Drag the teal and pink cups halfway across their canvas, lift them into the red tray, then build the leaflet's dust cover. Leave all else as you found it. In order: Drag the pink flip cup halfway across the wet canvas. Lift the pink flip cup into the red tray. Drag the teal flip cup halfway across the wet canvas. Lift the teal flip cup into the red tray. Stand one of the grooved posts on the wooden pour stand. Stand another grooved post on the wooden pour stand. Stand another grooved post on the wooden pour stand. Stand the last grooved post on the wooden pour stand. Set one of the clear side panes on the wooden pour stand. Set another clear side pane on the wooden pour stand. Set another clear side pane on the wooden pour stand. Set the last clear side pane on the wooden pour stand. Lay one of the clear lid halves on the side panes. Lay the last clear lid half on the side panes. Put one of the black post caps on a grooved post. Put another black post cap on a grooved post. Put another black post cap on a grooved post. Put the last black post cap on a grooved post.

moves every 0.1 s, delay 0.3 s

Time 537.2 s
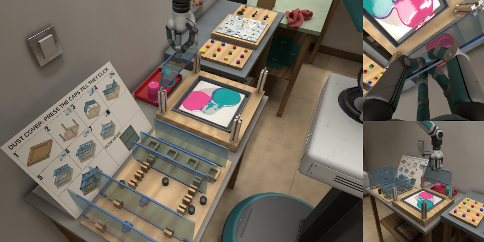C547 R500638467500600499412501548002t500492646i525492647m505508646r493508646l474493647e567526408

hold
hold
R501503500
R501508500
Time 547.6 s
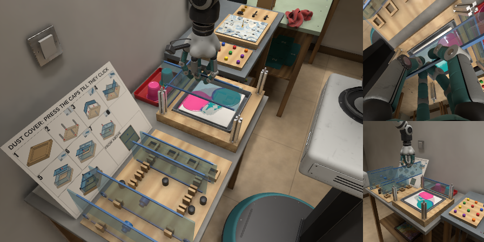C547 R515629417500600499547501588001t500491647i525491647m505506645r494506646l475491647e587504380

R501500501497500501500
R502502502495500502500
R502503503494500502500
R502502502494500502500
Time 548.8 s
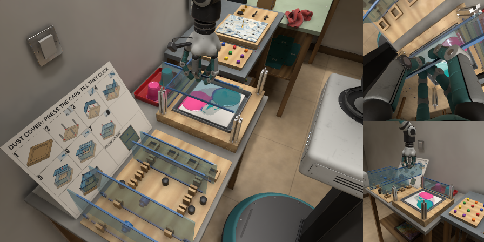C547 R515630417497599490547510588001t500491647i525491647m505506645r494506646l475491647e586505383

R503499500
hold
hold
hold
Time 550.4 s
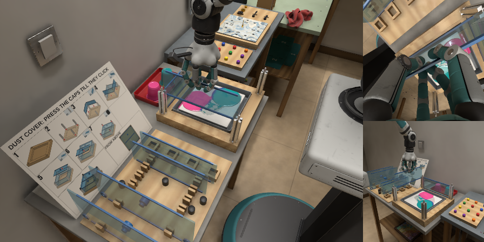C547 R516639417497599490547510588001t500491647i525491647m505506645r494506646l475491647e582507386

hold
hold
R501498501
hold
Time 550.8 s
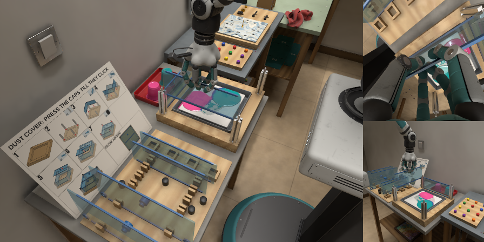C547 R516639417497599490547510588001t500491647i525491647m505506645r494506646l475491647e582507386

hold
hold
R501503500
R501508500
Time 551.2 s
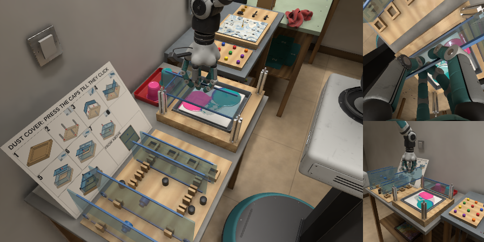C547 R516639417497599490547510588001t500491647i525491647m505506645r494506646l475491647e582507386

R501516500500499500500
R501522500
R501527500
R501529500
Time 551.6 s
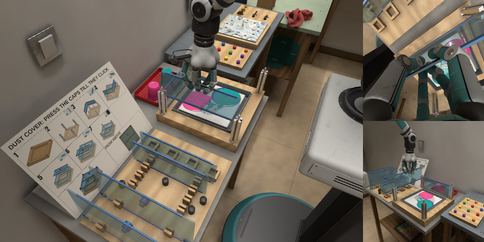C547 R516643417497599490546510588001t500491647i525491647m505506645r494506646l475491647e580508387

R501529500
R501527501
R502521501
R502515500
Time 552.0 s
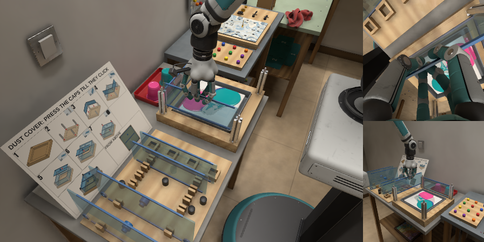C547 R515657417498599490546510588001t500491647i525491647m505506645r494506646l475491647e572514391

R502508500
R501504500
R501501500
hold
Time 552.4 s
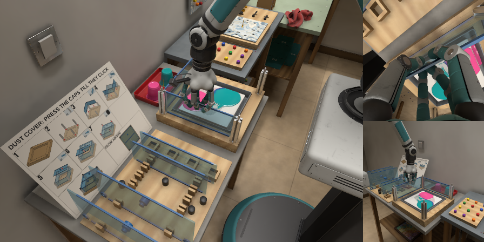C547 R515663418497599490546510588001t500491647i525491647m505506645r494506646l475491647e568517394

hold
hold
Rt500501500i500501500m495494495r505495496l500500499
Rt500501500i499500500m501500500r499500500l501500500
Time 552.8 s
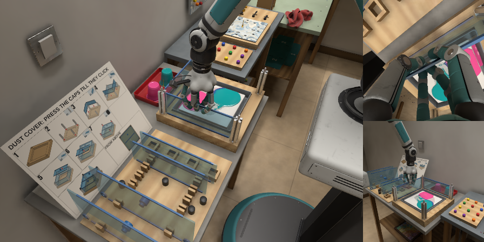C547 R515663417497599490546510588001t500491647i525491647m505506645r494506646l475491647e568518394

R501498500t500500499i501500500l499500500
Rt500500499m501501500r499501500
R501498500t500499500i502501500l498501500
R501496499t500499500r500501500l498501500
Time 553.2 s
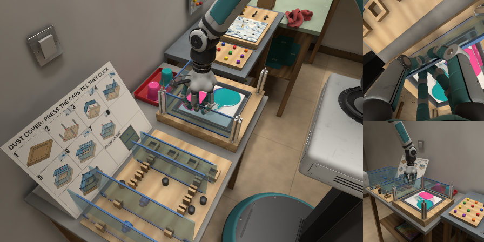C547 R515663417497599490546510588005t500490647i526490647m507508646r493507646l475489648e568517394

R501489499t500495500i506499500m502504500r497504500l494500500
R500483498t500488500i510498499m507511500r493511499l491499499
R497479493501500500500t500486500i510498499m509513500r492513500l490498499
R493480486502500499500i505499500m506509501r494509501l496499500
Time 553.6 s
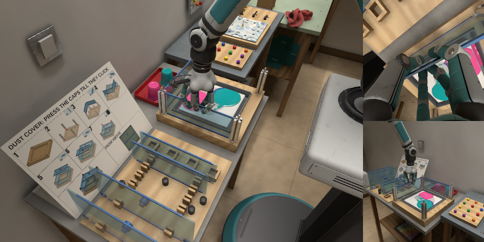C547 R515660417497599490546510588011t500486647i529490647m508510645r491510646l471490648e569516393

R488486475503500498500i501500500l500500499
R483495465504501498500i498500500r499501500l503501500
R480503458505501498500i497501500l503501500
R478508455505500498500i497501500l503501500
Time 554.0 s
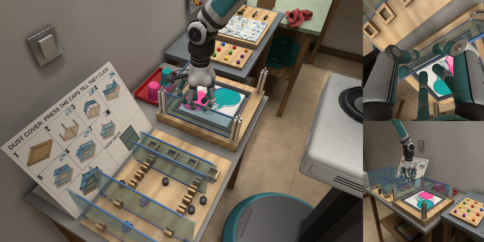C547 R511654409499600493546506588036t500474647i536488646m515521646r484521647l465489647e572513387

R478510454505500498500i497501500l503501500
R478509454505500498500i497501500l503501500
R478509454505500499500i497501500l503501500
R478509455505500499500i497501500l503501500
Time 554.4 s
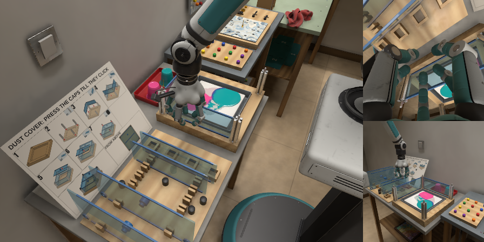C547 R501657390503600502547497588036t500474647i533489646m515521646r484521646l469490647e565515378

R480508459504500498500i497501500l503501500
R483507465503501498500i497501500l503501500
R489505476502501499500i497501500l503501500
R494502485502500500500i497501500l503501500
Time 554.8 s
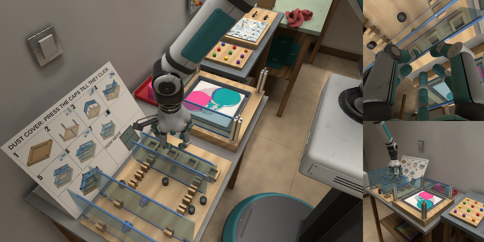C547 R493661374505600508547490588036t500474647i530490646m515521646r484521646l472491647e556521367

R498500493i497501500
R500499498
hold
hold
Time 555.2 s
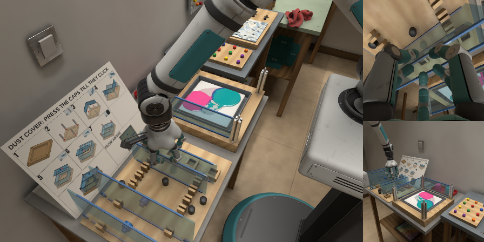C547 R489663366506599511547487587036t500474647i526492646m515521646r484521646l475492647e553524362

hold
R502504501
R502509501
R501513501
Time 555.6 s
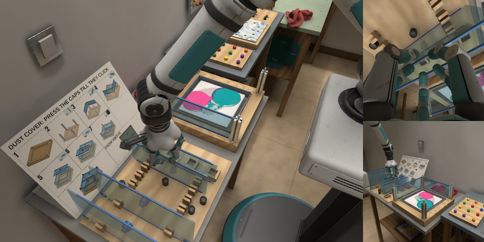C547 R489663366506599511547487587036t500474647i525492646m515521646r484521646l475492647e553524362

R501513501
R502512502
R502510502
R503508502
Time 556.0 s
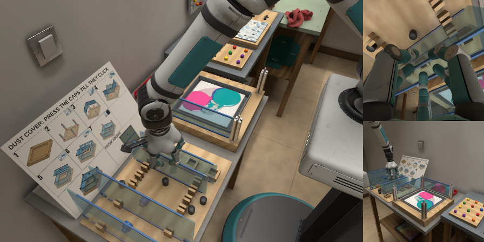C547 R489668366507599511547487587036t500474647i525492646m515521646r484521646l475492647e550527362

R503506502
hold
R501500500
hold
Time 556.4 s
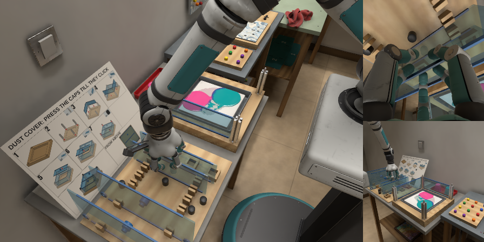C547 R490672367506599511547487587036t500474647i525492646m515521646r484521646l475492647e549529363

hold
Rt500510500m495493500r506493500l499500500
Rt500513501
Rt500513500m494493500r506493500
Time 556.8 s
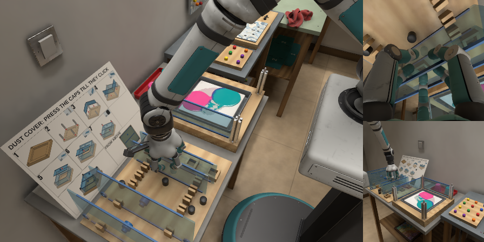C547 R490672367506599511547487587036t500474647i525492646m515521646r484521646l475492647e548529363

Rt500510499m493491498r507491497
Rm493490496r507490496
Rm492489495r508489495
Rm492489494r508490495
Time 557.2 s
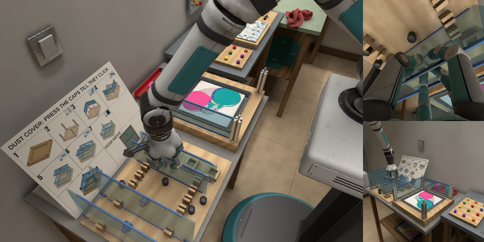C547 R490672367506599511547487587012t500489647i525492646m509513646r491512646l475492647e548529363

Rt500502499m491489493r509489493
Rt500504499i501504501r509490493l501504500
Rt500506497i501506500m491492493l501506499
Rt500509496i501508500r509491493l501509499
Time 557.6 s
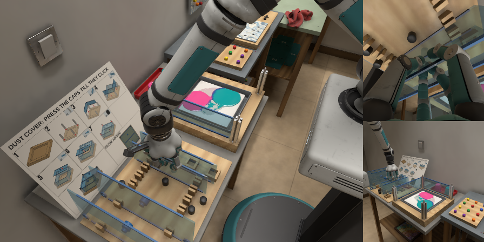C547 R490672367506599511547487587003t500490647i525490647m506506645r494506645l475490647e548529363

Rt500510495i501510499l501510499
hold
R501496501
R501491501
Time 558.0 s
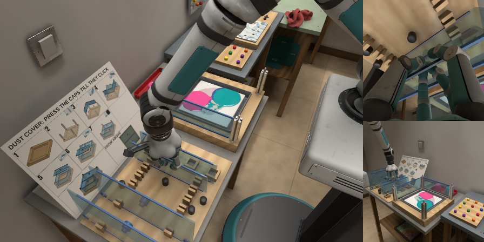C547 R490672367506599511547487587002t500492647i526492647m506507646r494507646l475492647e548529363

R501481500
R502472500
R502460500
R501452501
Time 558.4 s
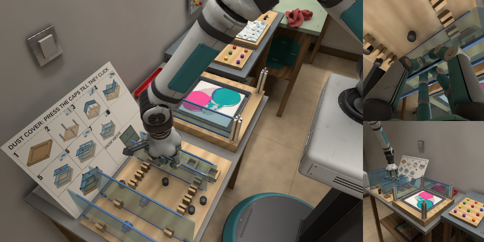C547 R489667367506599511547487587002t500492647i526492647m507508646r495508646l475492647e550527363

R503449505
R506451510
R511459520499500500500
R517467530
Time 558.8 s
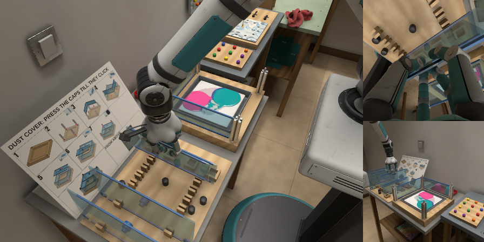C547 R490650368506599511547487587002t500492647i526492647m507508646r495508646l475492647e560517363

R522476540499500500500
R525481546499500501500
R527485549498500501500
R527487549
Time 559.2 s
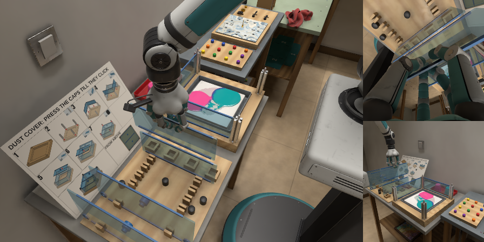C547 R496636379505599510547489588002t500492647i526492647m507508646r495508646l475492647e572509368

R527489549499500500500
R527491550499500500500
R528493550499500501500
R528494550499500501500
